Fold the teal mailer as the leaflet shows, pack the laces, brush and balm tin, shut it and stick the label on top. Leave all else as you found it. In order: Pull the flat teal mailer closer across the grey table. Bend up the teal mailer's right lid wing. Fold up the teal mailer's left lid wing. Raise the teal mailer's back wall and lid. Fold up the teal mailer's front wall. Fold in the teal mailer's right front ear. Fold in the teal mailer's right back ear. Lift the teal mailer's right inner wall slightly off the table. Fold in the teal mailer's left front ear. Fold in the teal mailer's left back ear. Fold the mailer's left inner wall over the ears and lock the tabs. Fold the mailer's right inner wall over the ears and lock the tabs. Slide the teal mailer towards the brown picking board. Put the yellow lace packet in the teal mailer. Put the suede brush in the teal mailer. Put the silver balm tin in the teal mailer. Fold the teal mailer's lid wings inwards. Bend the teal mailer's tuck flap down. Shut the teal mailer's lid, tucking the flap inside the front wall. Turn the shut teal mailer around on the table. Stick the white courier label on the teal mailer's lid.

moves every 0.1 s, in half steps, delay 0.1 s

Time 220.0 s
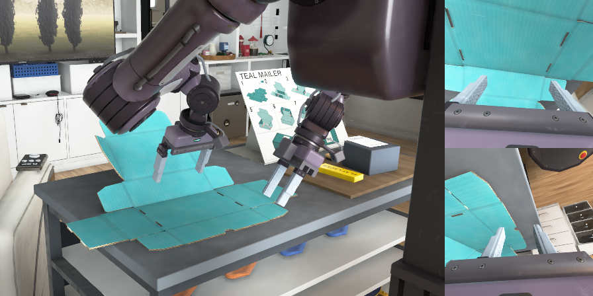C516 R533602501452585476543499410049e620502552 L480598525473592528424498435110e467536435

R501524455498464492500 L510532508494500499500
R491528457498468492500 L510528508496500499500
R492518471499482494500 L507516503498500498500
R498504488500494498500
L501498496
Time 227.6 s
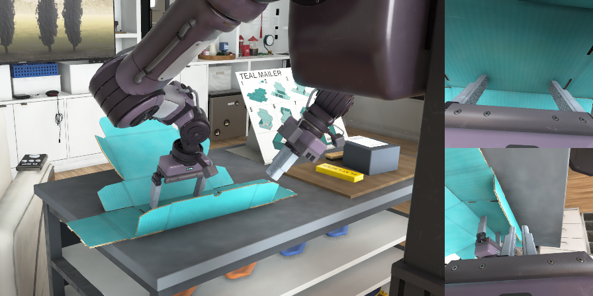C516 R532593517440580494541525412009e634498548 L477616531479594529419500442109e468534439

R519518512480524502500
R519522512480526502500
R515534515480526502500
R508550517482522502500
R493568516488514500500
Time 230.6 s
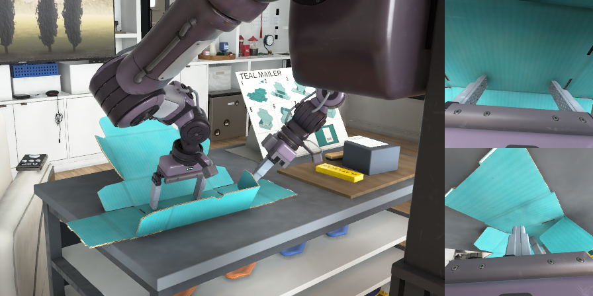C516 R523610554436577494509500400000e622504551 L477616531479594529419500442109e468534439

R463514589e435516510
R445512579
R424512559
R421514531
R462508496
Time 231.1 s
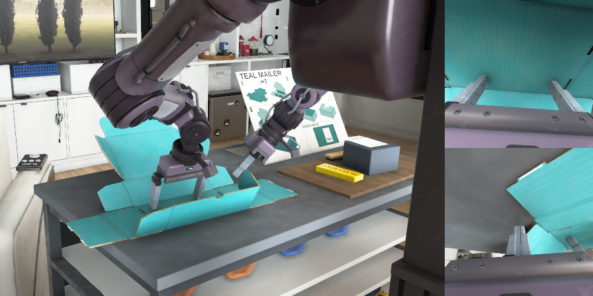C516 R513613576436576493510500400000e605509552 L477616531479594529419500442109e468535438

R509494465
R518474447
R507458445
R489454439e522474506
R474458436e503478505
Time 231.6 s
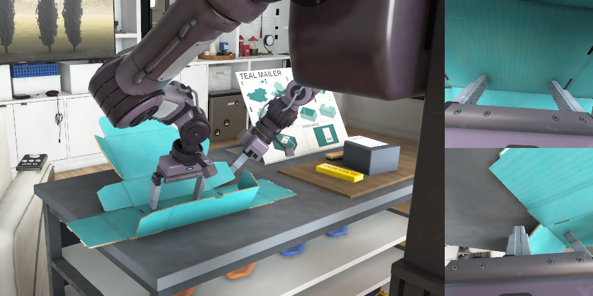C516 R509610571436577494509500400000e607507553 L477616531479594529418500442109e467535438

R467468441e493488504
R465480448e482498502
R460490455e471504500
R453498463e461510498
R451508471
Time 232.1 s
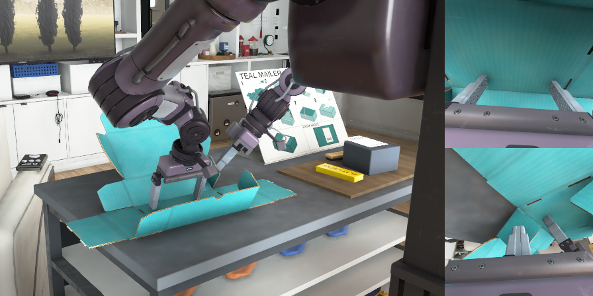C516 R500603557436577494509500400000e605504554 L477616531480594529418500442109e468534438

R453516481
R463522489
R473522496
R483516497
R494508499
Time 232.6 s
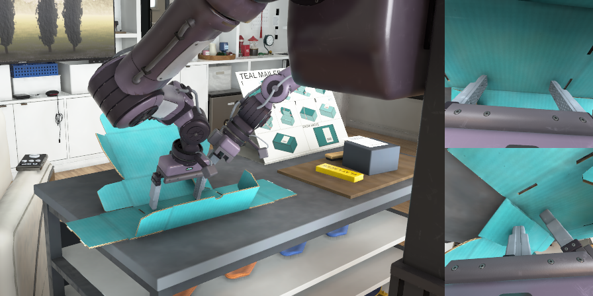C516 R489608553436577494509500400000e594509552 L477616531480594529418500442109e468534439

R516486501
R542468504
R561468520
R565480529e553476507
R541490522e529484504
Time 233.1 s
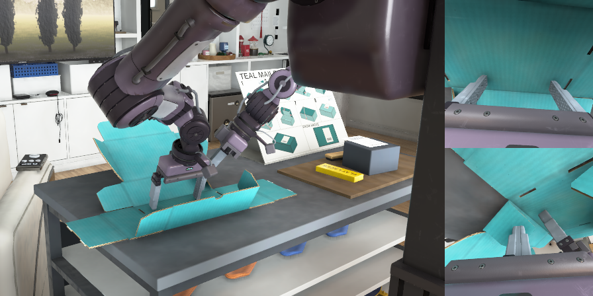C516 R496604555436577494509500400000e602506553 L477616531480594529418500442109e468534439

Re506496501
hold
hold
R500500498
hold
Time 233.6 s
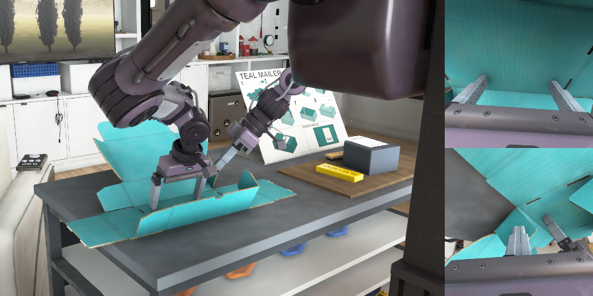C516 R501603558436577494509500400000e606504554 L477616531480594529418500442109e468534439

R502500498
hold
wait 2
R540496516500508498500
R580492532499516496500
R589494524499524496500e568482494
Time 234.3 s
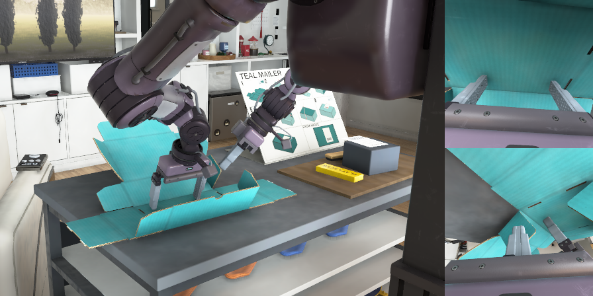C516 R504602559436577495507500400000e609503553 L477616531480594529418500442109e468534439

R577496504499532494500
R569498496498536492500
R569500496498536490500
R571500497498536490500
R567502498498536490500
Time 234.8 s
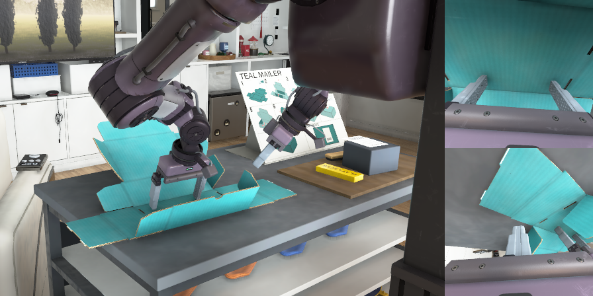C516 R529601562444581514474499403000e627500550 L477616531480594529418500442109e467535438

R554506505498536492500
R542510514498536492500
R532516518498536490500
R525518523498538490500e477504509
R521520524500536492500
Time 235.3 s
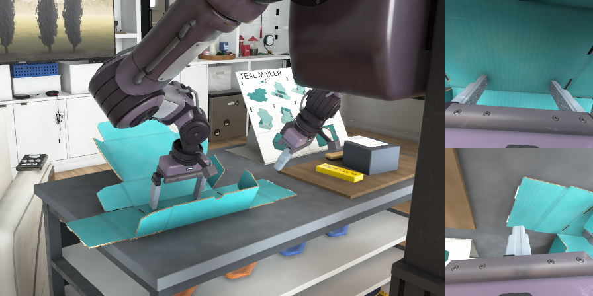C516 R542604565459586530442500418000e634499548 L477616531480594529418500442109e467535439

R519522523500536492500
R515536515498536490500
R510544508498534492500
R505542503499522494500
R502534498
